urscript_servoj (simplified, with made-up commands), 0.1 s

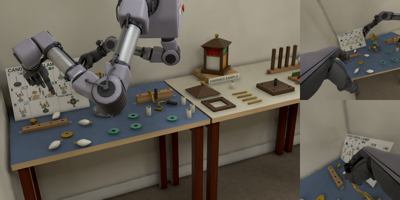R joints -13 14 121 23 -52 47, 468 -252 266, 32 62 -72, 90 -44 2, 11, tips 16 33 124, 21 59 125, 5 58 125, -12 43 56, -28 40 50. L joints 4 47 129 83 -83 -6, 395 257 376, -21 -25 -95, -66 75 -5, 74, tips 15 -2 125, 24 -91 126, 5 -91 126, -11 -40 66, -27 -37 59. Torso joints 710. Base. Camera -212 1384 831, 18 -90 -40, -98 -17 -5
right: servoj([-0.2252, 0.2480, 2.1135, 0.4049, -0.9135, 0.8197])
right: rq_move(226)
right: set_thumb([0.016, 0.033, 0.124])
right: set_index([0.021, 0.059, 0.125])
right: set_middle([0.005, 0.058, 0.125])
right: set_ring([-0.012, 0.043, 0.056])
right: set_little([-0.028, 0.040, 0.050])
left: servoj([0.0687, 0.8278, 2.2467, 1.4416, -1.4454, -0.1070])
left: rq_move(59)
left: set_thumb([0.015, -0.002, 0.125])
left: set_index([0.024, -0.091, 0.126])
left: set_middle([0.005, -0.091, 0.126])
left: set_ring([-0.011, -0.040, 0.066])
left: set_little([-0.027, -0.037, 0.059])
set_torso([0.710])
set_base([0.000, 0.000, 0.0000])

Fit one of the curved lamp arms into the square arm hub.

right: servoj([-0.2286, 0.2379, 2.0932, 0.4061, -0.8836, 0.7681])
right: rq_move(254)
right: set_thumb([0.021, 0.064, 0.110])
right: set_index([0.019, 0.041, 0.117])
right: set_middle([0.005, 0.044, 0.117])
left: servoj([0.0692, 0.8266, 2.2465, 1.4411, -1.4461, -0.1071])
left: rq_move(58)
left: set_index([0.025, -0.091, 0.126])
set_base([0.000, 0.000, -0.0001])
